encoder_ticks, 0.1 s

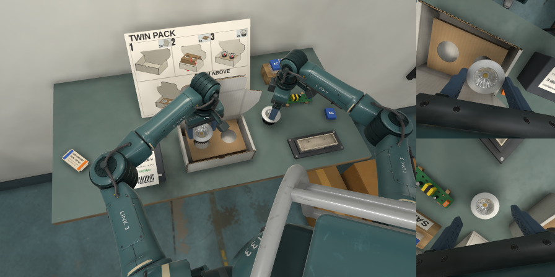R joints 82 33 -83 67 -98 90 -22, 580 -231 102, 0 -1 -100, -83 56 -1, 94. L joints 81 16 -77 78 -101 99 -110, 515 51 139, -1 1 -100, -18 98 1, 69. Torso joints 426. Base. Camera 67 185 930, 46 -16 -87, -24 -97 5
2977,2419,1108,2808,932,3072,1794,94,2969,2231,1173,2930,905,3175,798,69,426,0,0,2048

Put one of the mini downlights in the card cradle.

2974,2416,1107,2799,928,3065,1795,94,2967,2223,1172,2925,902,3169,794,59,426,0,0,2048
